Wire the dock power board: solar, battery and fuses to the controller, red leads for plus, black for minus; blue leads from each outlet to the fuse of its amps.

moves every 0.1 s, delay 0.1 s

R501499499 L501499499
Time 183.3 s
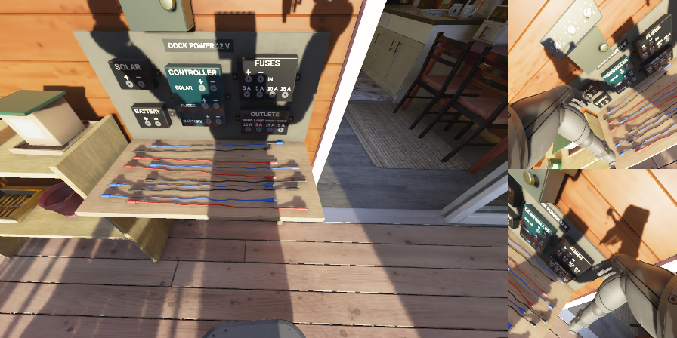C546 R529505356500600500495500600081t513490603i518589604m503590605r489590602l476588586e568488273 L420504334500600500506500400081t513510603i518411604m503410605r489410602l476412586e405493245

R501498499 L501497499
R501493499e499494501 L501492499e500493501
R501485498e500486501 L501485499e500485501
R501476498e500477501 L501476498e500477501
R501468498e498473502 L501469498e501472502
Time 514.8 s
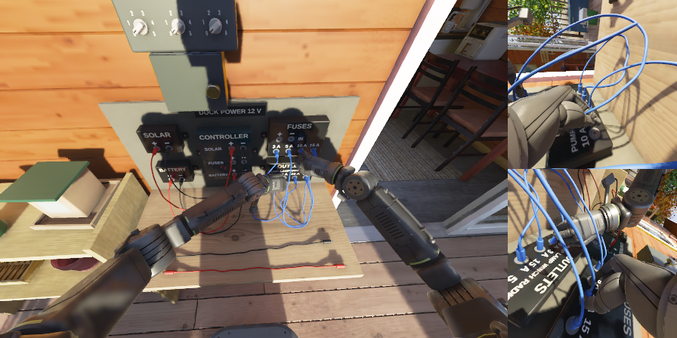C546 R544608367495524597400500495012t513522604i512557605m505537562r491534556l482533550e601609261 L522642365497572569400500495000t506457603i515464603m505459557r492466550l482467545e442606288

L499499498t507491497i501506497
L498500496500499500500t507490497r500499499
L496502492499498500500i501507497l500499499
L493505485499496500500t507490497r500499499
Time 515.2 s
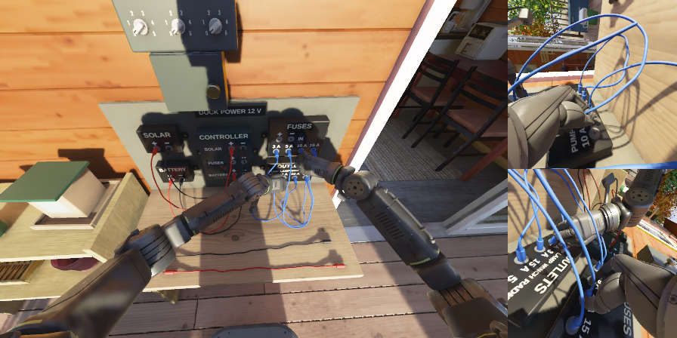C546 R544608367495524597400500495012t513522604i512557605m505537562r491534556l482533550e601609261 L522642365496572569400500495000t507456603i516464603m505459557r492465548l482466543e442606288

L491509479498495500500
L490512474498495499500
L490517474498495499500i500509496m500501499
L491523477498495499500
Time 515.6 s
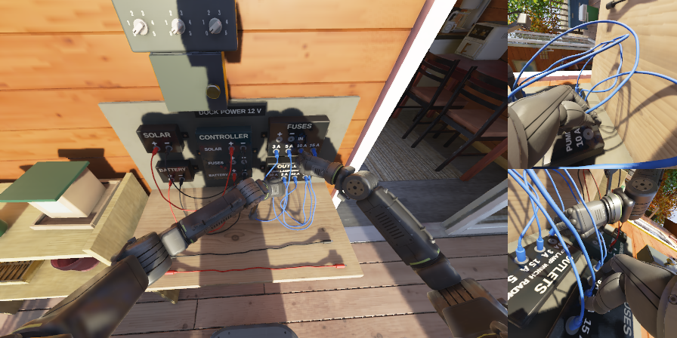C546 R544608367495524597400500495012t513522604i512557605m505537562r491534556l482533550e601609261 L519645360494573568400500491000t508457603i516463603m505459557r492464547l482465542e440610284

L493528481498494500500
L495531486498494500500
L497531490498494500500
L499529494498495500500
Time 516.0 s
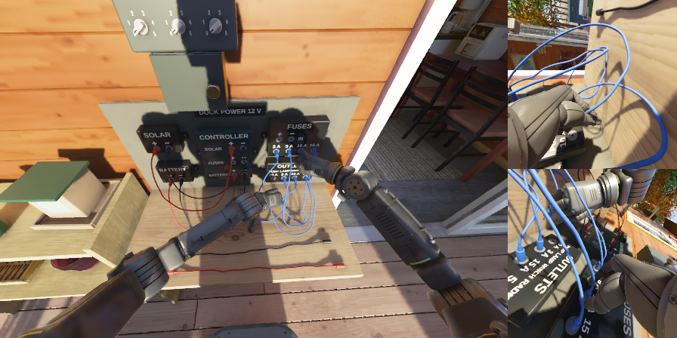C546 R544608367495524597400500495012t513522604i512557605m505537562r491534556l482533550e601609261 L517653354490575566401500485000t508457603i516463604m505459557r492464547l482465542e439615278

L499524496498495500500
L499517498499496500500
L499510498499497500500
hold
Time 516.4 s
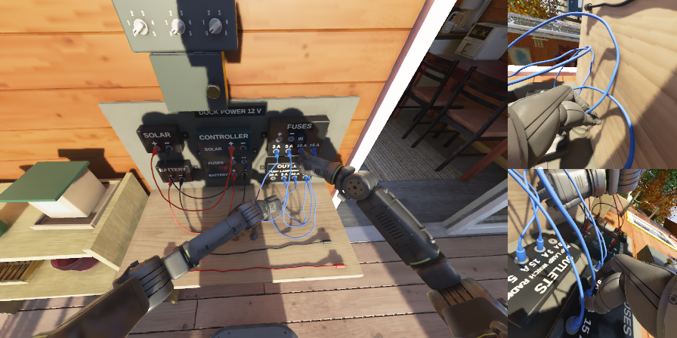C546 R544608367495524597400500495012t513522604i512557605m505537562r491534556l482533550e601609261 L517661352487576563402500479000t508457603i516463604m505459557r492464547l482465542e442618275

L500501499
hold
Lt506492497i500506497
hold
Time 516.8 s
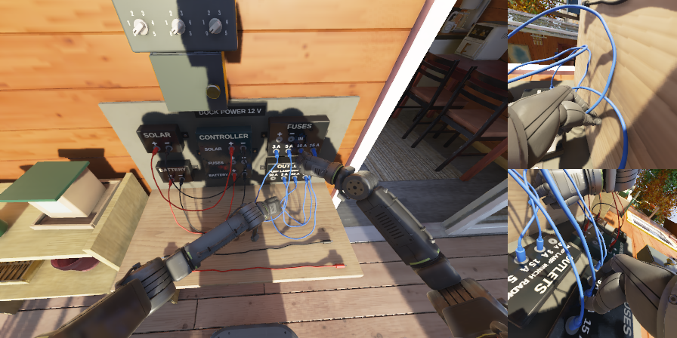C546 R544608367495524597400500495012t513522604i512557605m505537562r491534556l482533550e601609261 L517662352486576563402500478000t508457603i516463604m505459557r492464547l482465542e443618274

hold
Lt506494498
Lt505502501i499498500m500501500r500500501l500500501
Lt504518503i497485503m500502502r500501505l501502504
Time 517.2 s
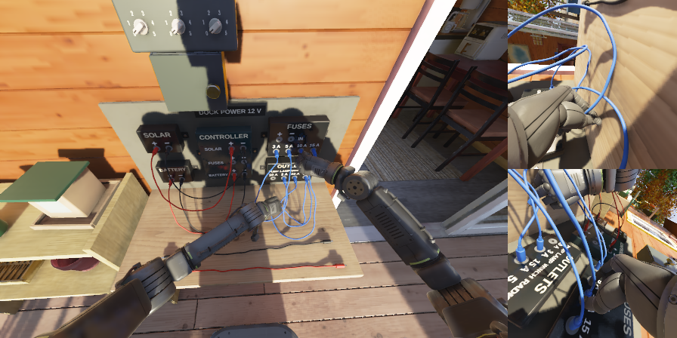C546 R544608367495524597400500495012t513522604i512557605m505537562r491534556l482533550e601609261 L517662352486576563402500478000t508455602i517464603m505459557r492464547l482465542e443618274

Lt505528502i497474503m500503504l501502507
Lt505527502i497474503r500501506
Li498481500m500502503
Lm500501501r500501503
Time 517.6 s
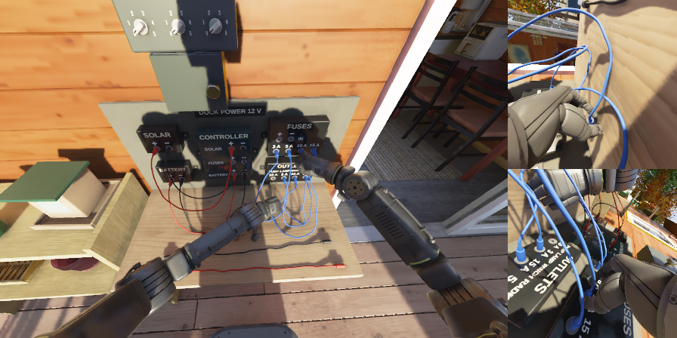C546 R544608367495524597400500495012t513522604i512557605m505537562r491534556l482533550e601609261 L517662352486576563402500478013t512478605i514443606m505462560r492466552l482467548e443618274

Li499498500m500501501l500500501
hold
Lm500500501
hold
hold
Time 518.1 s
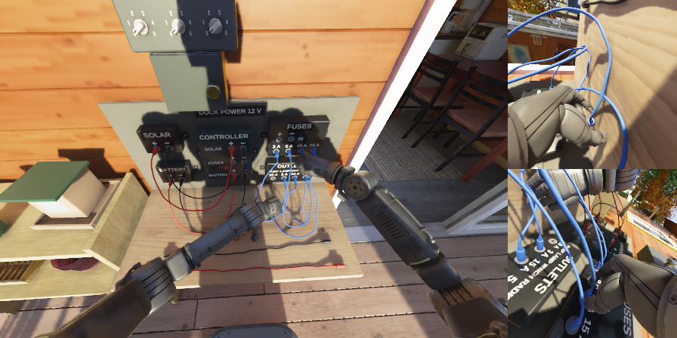C546 R544608367495524597400500495012t513522604i512557605m505537562r491534556l482533550e601609261 L517662352486576563402500478023t512485605i512436606m505463562r492467555l482467550e443618274

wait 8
L499499500499502500500t500494500i500506500
L499498501497506499500
L500498503494510499500t500498500i500503500
L500497505492514499500t501492498i501508498m500500499r500500499l500500499
L500496506490517500500t500499500i500502500m500501500r499500500l500501500
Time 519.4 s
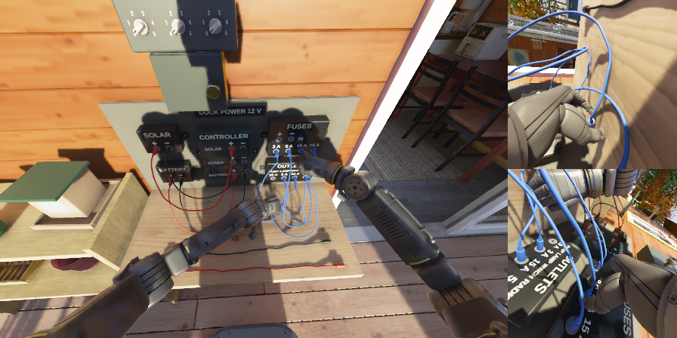C546 R544608367495524597400500495012t513522604i512557605m505537562r491534556l482533550e601609261 L517662353491579560401499486014t513479604i513442605m505463562r492467555l482467550e441615278

L499496507490518500500m500500501l500501500
L499496507489519500500m500500501r500500501
L499496507490518499500
L500495506491516499500l500499500
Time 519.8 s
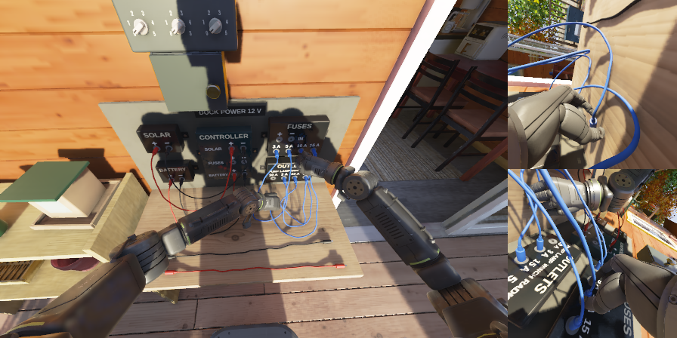C546 R544608367495524597400500495012t513522604i512557605m505537562r491534556l482533550e601609261 L518662355501585552400498505013t512479605i513442606m505464563r492467556l482468550e440606287

L500495504493513499500
L500496502495508499500
hold
hold
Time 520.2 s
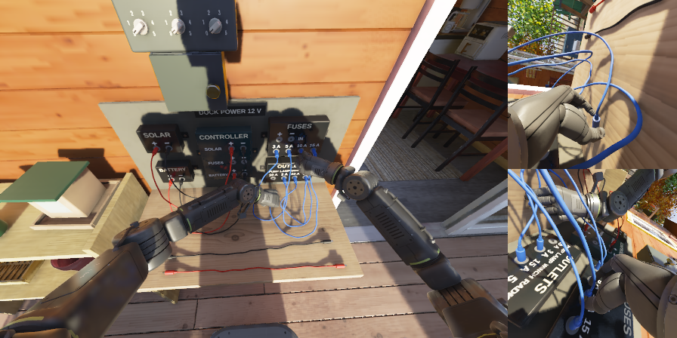C546 R544608367495524597400500495012t513522604i512557605m505537562r491534556l482533550e601609261 L518661356507588546401500516014t512479605i513442606m505464563r492467556l482467550e441603291

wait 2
L500499499
hold
Lt500498500i500502500
Lt500494500i500506500
L500499500i500506500
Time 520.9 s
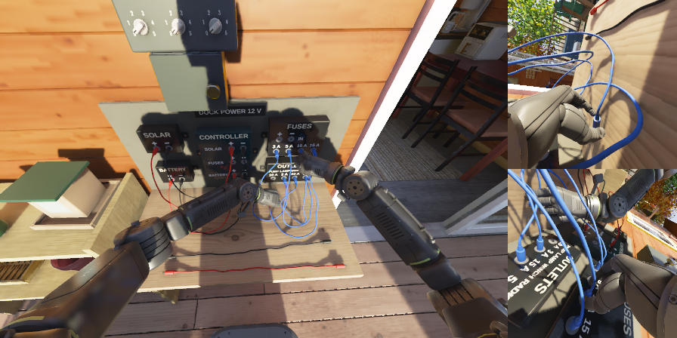C546 R544608367495524597400500495012t513522604i512557605m505537562r491534556l482533550e601609261 L518661356508589546401500517012t512478605i513443606m505464563r492467556l482467550e442603291

Lt500494500i500507500
Lt500495500i501507500
L500500499t500495500i501507500
Lt500494498i501507497m500500499r500500499
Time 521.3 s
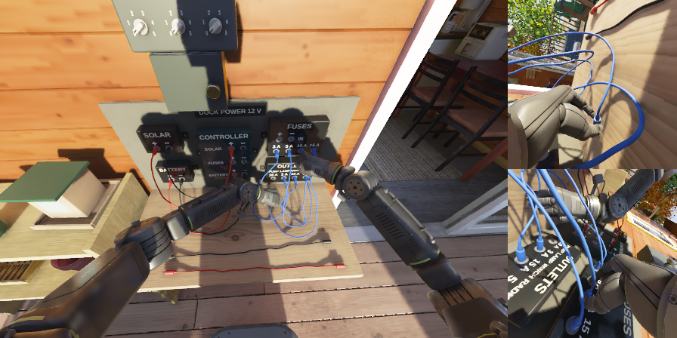C546 R544608367495524597400500495012t513522604i512557605m505537562r491534556l482533550e601609261 L518661356508589546401500517004t513473605i513450606m505464563r492467556l482467550e442602291

Lt501486495i502514494m500500498r500500498l500500498
Lt503479491i504520490m500500497r500500497
Lt503478491m500500497l501500498
Lt503478491i504521490m500500497r500500497l501499498
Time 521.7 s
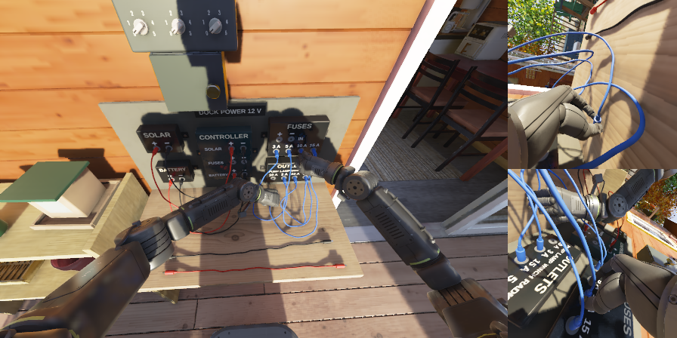C546 R544608367495524597400500495012t513522604i512557605m505537562r491534556l482533550e601609261 L518661356508589546401500517001t512471605i513452606m505463561r492467554l482467549e442603291

Lm500500497
Lr500500498l500500498
Lm500500497r500500498l500500498
hold
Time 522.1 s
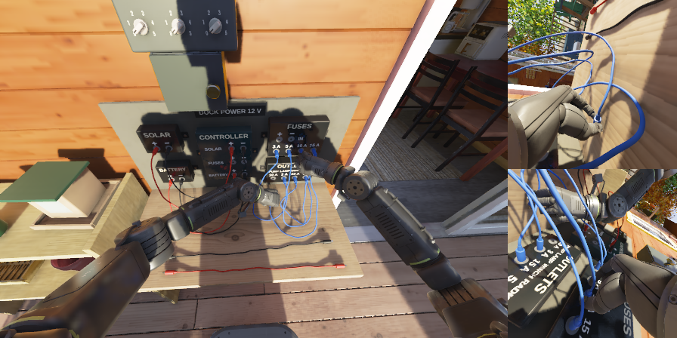C546 R544608367495524597400500495012t513522604i512557605m505537562r491534556l482533550e601609261 L518661356508589546401500517001t512471604i514452606m505463557r492467551l482466546e442603291

Lm500500498r500500498l500500498
L499496499502499500500m500500498r500499498
L500492499504498499500
L501482498507495499500
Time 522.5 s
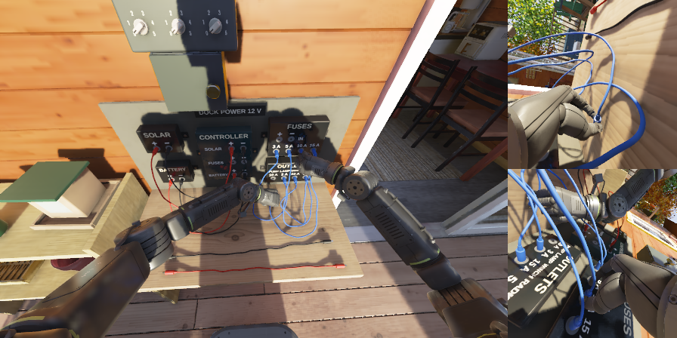C546 R544608367495524597400500495012t513522604i512557605m505537562r491534556l482533550e601609261 L518660356507588547401500516001t512471604i514452606m505463554r492466548l482466544e442603291

L502471498510493499500m500499499r500499499l500499499
L503463502512491499500
L506459507514490499500
L507462514514489499500
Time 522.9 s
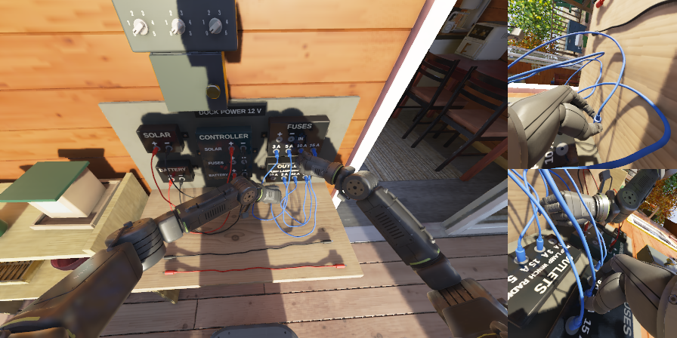C546 R544608367495524597400500495012t513522604i512557605m505537562r491534556l482533550e601609261 L519653357504583555400499509002t512471604i514452606m505462553r492465547l482465543e438603290

L508468519515489499500t504479491m500500499r499499499
L507478519513491499500
L504487516511492499500
L502494509508495499500
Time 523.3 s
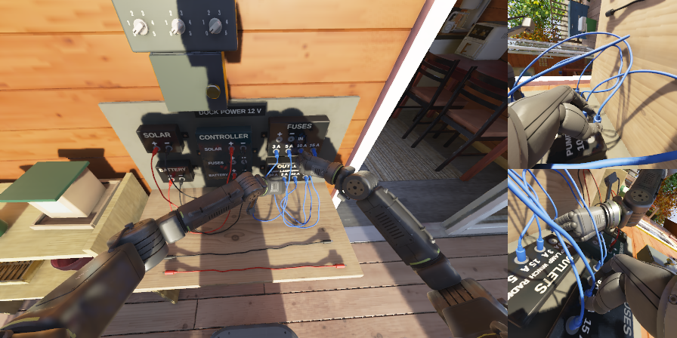C546 R544608367495524597400500495012t513522604i512557605m505537562r491534556l482533550e601609261 L521643363499575567400499498002t513471604i514452606m505462552r491464547l482465543e439603290

L500498505
hold
hold
hold
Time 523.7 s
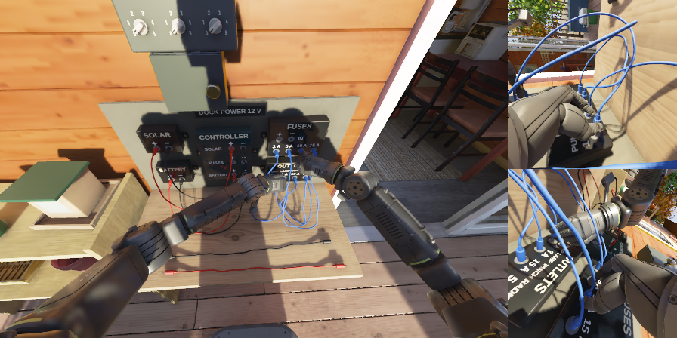C546 R544608367495524597400500495012t513522604i512557605m505537562r491534556l482533550e601609261 L522642365497571570400500495002t513471604i514452606m505462552r491464547l482465543e441604289

hold
L499499501
L499498504
L499498505
hold
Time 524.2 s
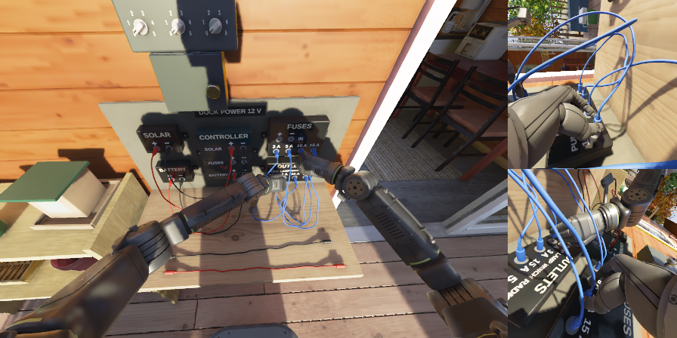C546 R544608367495524597400500495012t513522604i512557605m505537562r491534556l482533550e601609261 L521642366497571570400500495002t513471604i514452606m505462552r491464547l482465543e441604290

L500499502
L499499502
L499499503
L499499504
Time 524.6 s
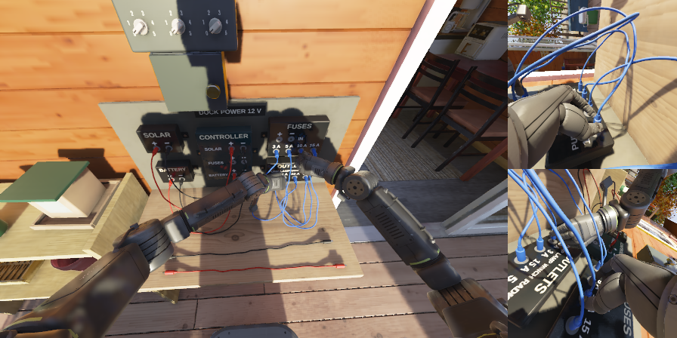C546 R544608367495524597400500495012t513522604i512557605m505537562r491534556l482533550e601609261 L522642367497571571400500495002t513471604i514452606m505462552r491464547l482465543e442603290

hold
hold
hold
hold
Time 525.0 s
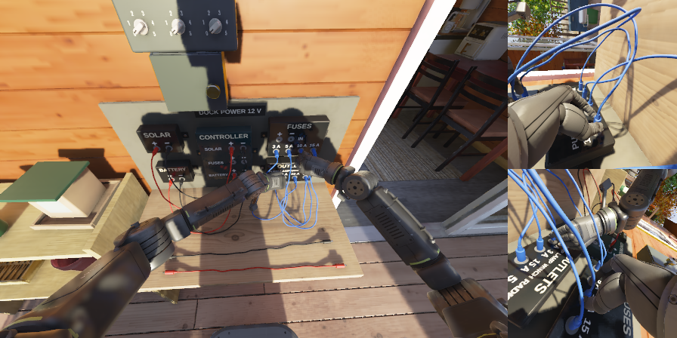C546 R544608367495524597400500495012t513522604i512557605m505537562r491534556l482533550e601609261 L522642368497571570400500495002t514471604i514452606m505462552r491464547l482465543e442603291

L498500502500503500500t503473487i505527486
L497500504500506500500t503472486i505528485
L496500506500510500500t503471486
L495500508500512500500i506529484
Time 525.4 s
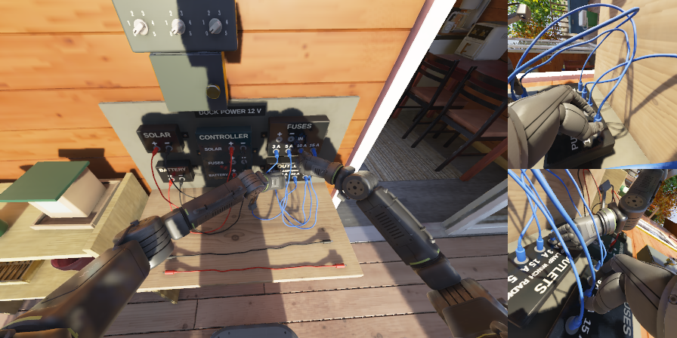C546 R544608367495524597400500495012t513522604i512557605m505537562r491534556l482533550e601609262 L522642368499571570400500498001t515470604i514452606m505462552r491464547l482465543e442602291

L495500509500513500500
L495500510500511500500
L495499509501508500500e499484510
Lt498473487
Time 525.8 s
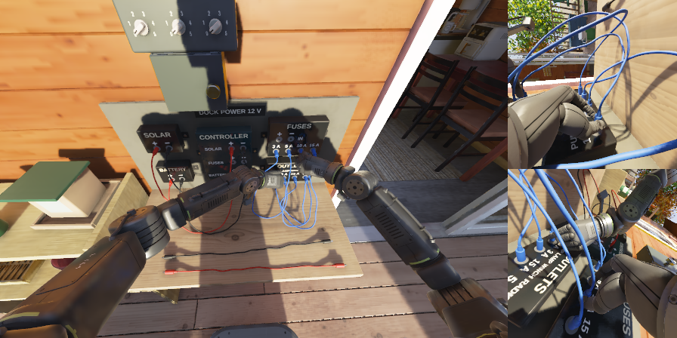C546 R544608367495524597400500495012t513522604i512557605m505537562r491534556l482533550e601609262 L521642370509571570401500512000t519469604i513451606m505462552r491464547l482465543e440596296

hold
Lt495475488
hold
Lt493475488i506530483
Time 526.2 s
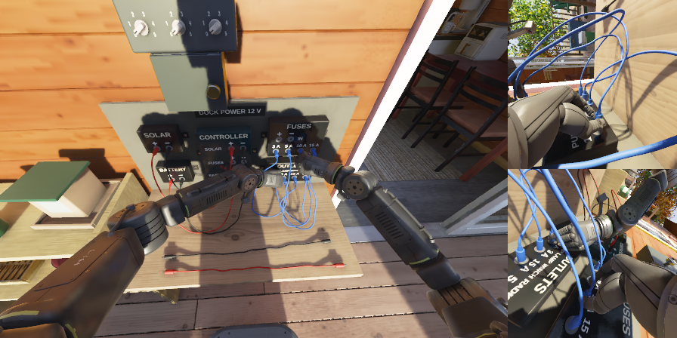C545 R544608367495524597400500495012t513522604i512557605m505537562r491534556l482533550e601610262 L521642371510571570401500514000t520468604i513451606m505462552r491464547l482465543e440595297

hold
L496499505500500500500
L494498505500502500500
L494497506500503500500t492476488i506531483
hold
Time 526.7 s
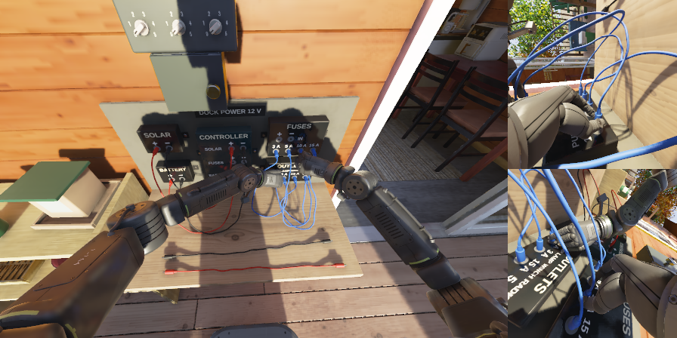C545 R543608367495524597400500495012t513522604i512557605m505537562r491534556l482533550e601610262 L521642371511571569401500515000t520468604i513450606m505462552r491464547l482465543e440594297

hold
Lt498475487i506531483
L496500505501500500500
hold
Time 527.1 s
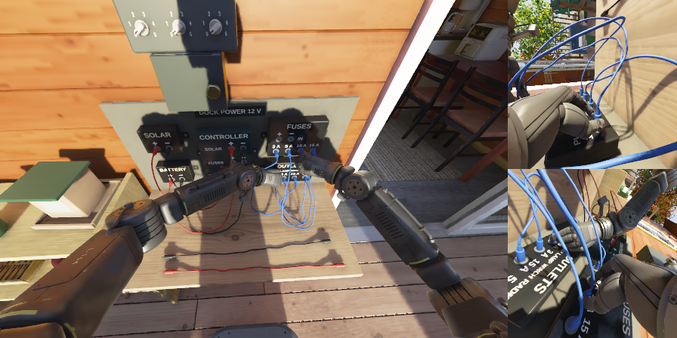C545 R544608367495524597400500495012t513522604i512557605m505537562r491534556l482533550e601610262 L521642371513571569402500517000t519468603i513450606m505462552r491464547l482465543e439594298

hold
hold
hold
L498500501t497488495i503517493
L499499498t500501500i500501500
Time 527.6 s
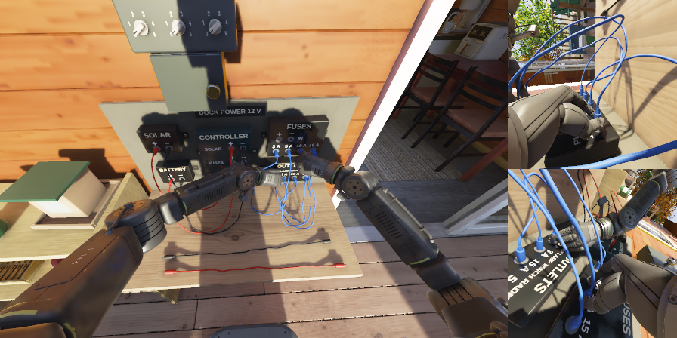C546 R543608367495524597400500495012t513522604i512557605m505537562r491534556l482533550e601610262 L521642371513571569402500518000t521467603i513450606m505462552r491464547l482465543e439594297

L499499497i500499500
Lt500502500
Lt500502500i500499499
Lt500503500i500499499
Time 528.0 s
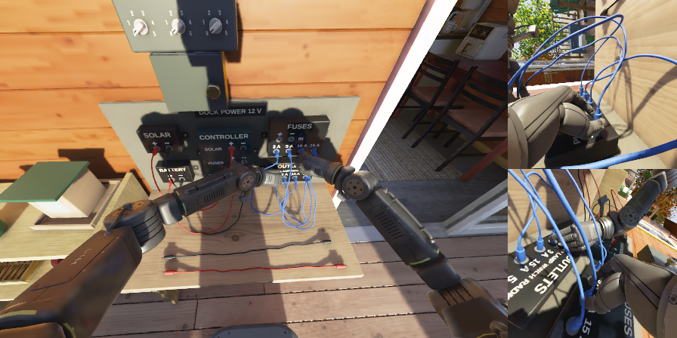C546 R544609367495524597400500495012t513522604i512557605m505537562r491534556l482533550e601609261 L521642370512571569402500517002t521469603i513447606m505462552r491464547l482465543e439594296

Lt496508501i499494499m500501504r500500502l500500502
Lt494508501i499496500m500501503r500501503l500501503
Lt494505501m500501506r500502506l500502505
Lt495503501i503501500m499501504
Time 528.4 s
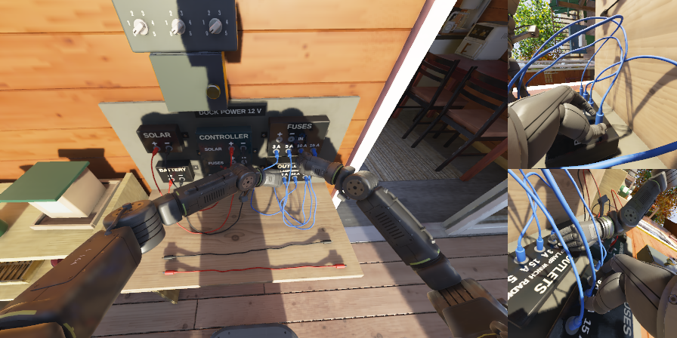C546 R544608367495524597400500495012t513522604i512557605m505537562r491534556l482533550e601609261 L521641370512571570402500517011t517477604i512442606m505463555r491465549l481466545e439594296

Lm499499506
Li504501499m499499507l501500501
Li503500500m500498507
Lm500498507
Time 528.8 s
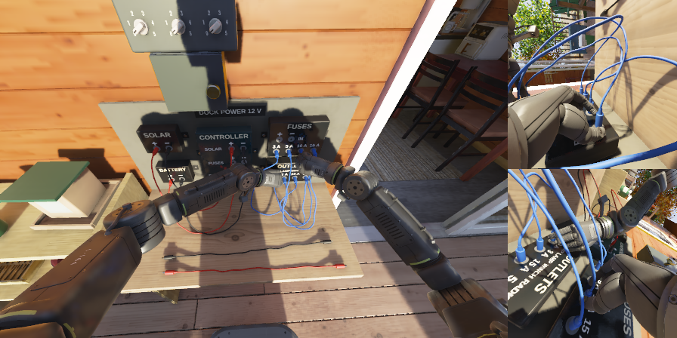C546 R544608367495524597400500495012t513522604i512557605m505537562r491534556l482533550e601609261 L521642370512571570402500517013t513479605i516444605m504463563r491466553l482467548e439594296

Lm500497507
Lm500497507
Lm500496507
Lm500496507
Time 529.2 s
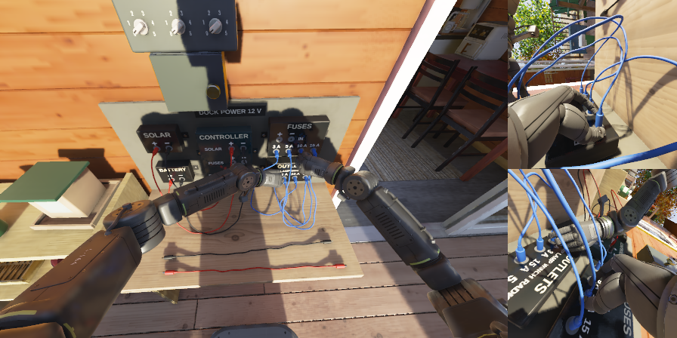C546 R544608367495524597400500495012t513522604i512557605m505537562r491534556l482533550e601609261 L521642370512571570402500517015t513479605i518443606m505459573r491466553l482467548e439594296

Lm500495507
Lm499495506
Lm500496505
Lm500498504
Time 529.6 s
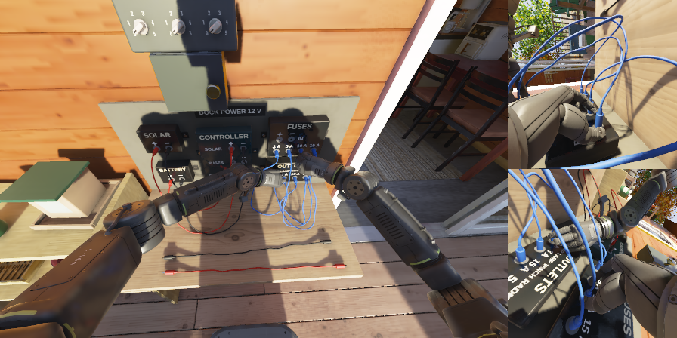C546 R544608367495524597400500495012t513522604i512557605m505537562r491534556l482533550e601609261 L521642370512571570402500517018t513479605i518443606m504453582r491466553l482467548e439594296

Lm500499504
Lm500499504
L499500498503499500500m500498507
L500502496507497499500m500498507
L500503493513496499500m500497507
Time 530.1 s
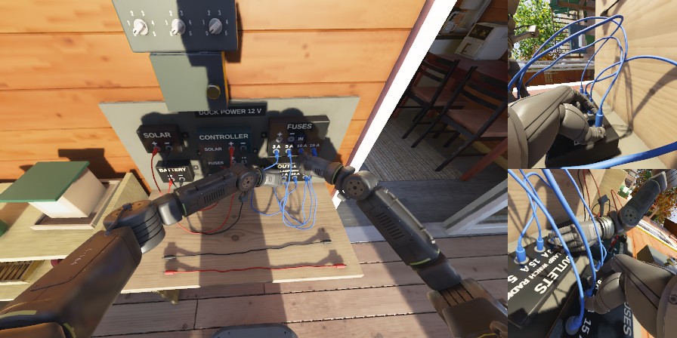C546 R544608367495524597400500495012t513522604i512557605m505537562r491534556l482533550e601609261 L521641370512570570401500517019t513479605i518443606m504452588r491466553l482467548e439594296

L501504491517494499500m500497506
L501504490520494499500m500496506
L501504490522493498500m499496506
L501504491523493498500m499495506
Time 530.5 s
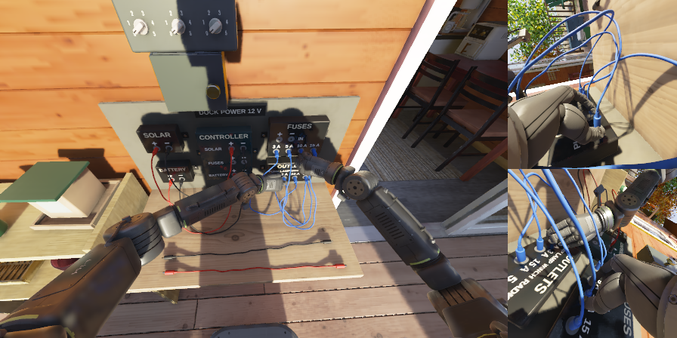C546 R544608367495524597400500495012t513522604i512557605m505537562r491534556l482533550e601609261 L521643368509557581401499511021t513479605i518443606m504447598r491466553l482467548e438605288

L500504491524492498500m500495505
L500505491524492499500m500495504
L500505491523491499500
L499506491522492500500
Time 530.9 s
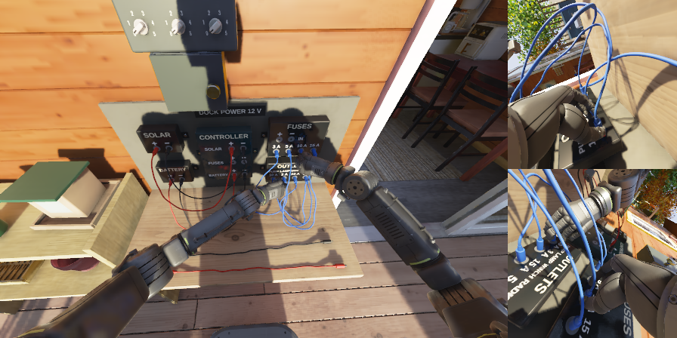C546 R544608367495524597400500495012t513522604i512557605m505537562r491534556l482533550e601609261 L522643366503536593400499504024t513479605i518443606m503441604r491466553l482467548e445618274

L499506492520492500500
L499506493516494500500
L499504495511496500500
hold
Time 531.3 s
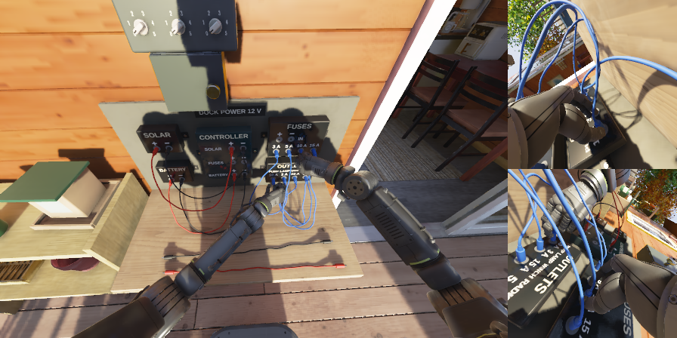C546 R544608367495524597400500495012t513522604i512557605m505537562r491534556l482533550e601609261 L521644365497519598400500497025t513479605i518443606m503440605r491466553l482467548e453624264

hold
hold
hold
hold
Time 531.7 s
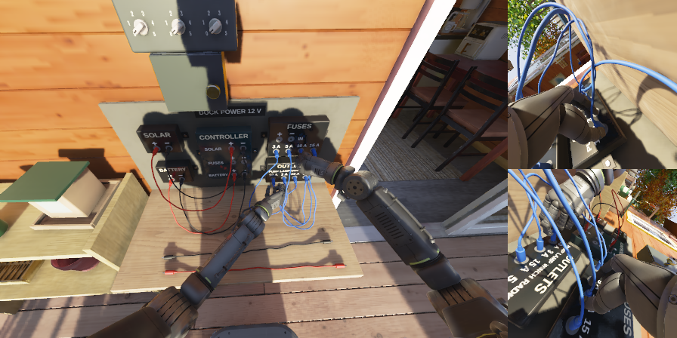C546 R544608367495524597400500495012t513522604i512557605m505537562r491534556l482533550e601609261 L521645364495514599400500495025t513479605i518443606m503440605r491466553l482467548e457625261

Lt501489500i500511500m500513501
Lm500514500
Lm500514498
hold
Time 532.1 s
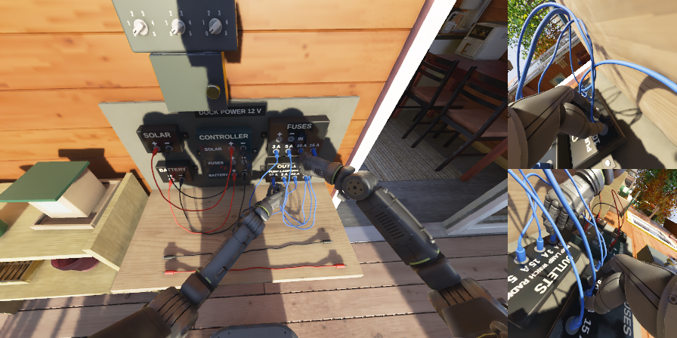C546 R544608367495524597400500495012t513522604i512557605m505537562r491534556l482533550e601609261 L521645364495514599400500495003t514469605i518453606m503453605r491466553l482467548e457625261

hold
hold
Lt499497499m501503499
Lt499496498
Lt498496498m501504499
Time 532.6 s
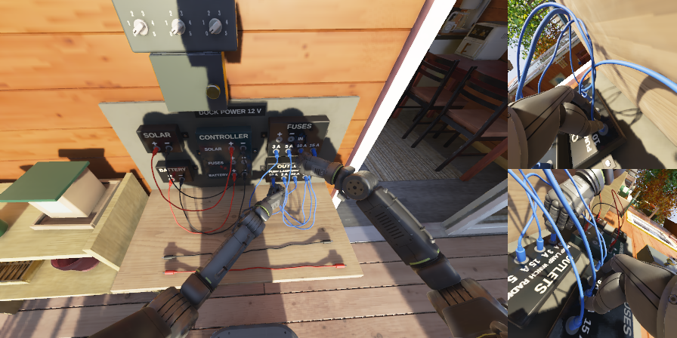C546 R544608367495524597400500495012t513522604i512557605m505537562r491534556l482533550e601609261 L521645364495514599400500495001t514468605i518454606m503455604r491466553l482467548e457625261

Lt498495498m500505498
Lt497494498m500506497
Lt496493498m499506497
hold
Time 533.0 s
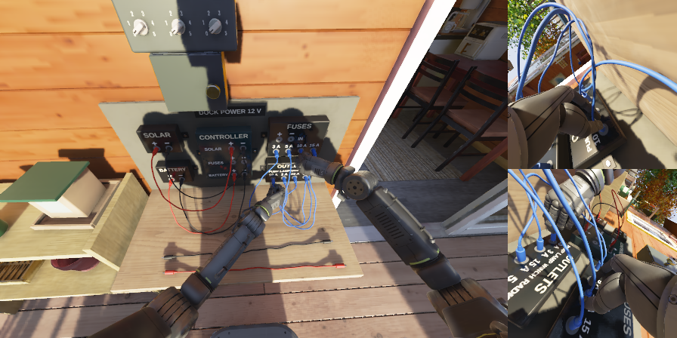C546 R544608367495524597400500495012t513522604i512557605m505537562r491534556l482533550e601609262 L521645364495514599400500495001t514468604i518454606m504456604r491466553l482467548e456625261

hold
hold
hold
Lt498507500i500497500m500495500
Lt498511499m499492500
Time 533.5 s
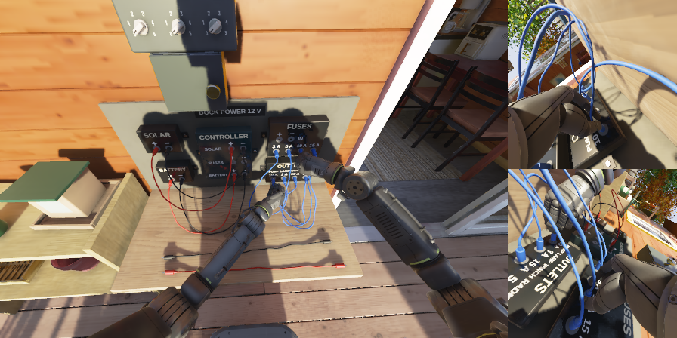C546 R544608367495524597400500495012t513522604i512557605m505537562r491534556l482533550e601609262 L521645364495514599400500495000t512468605i518454606m502456604r491466553l482467548e456625261

Lt498514498m499489500
Lt499503500m500497501
Lt500496501m501502501
Lt500493501m502504501
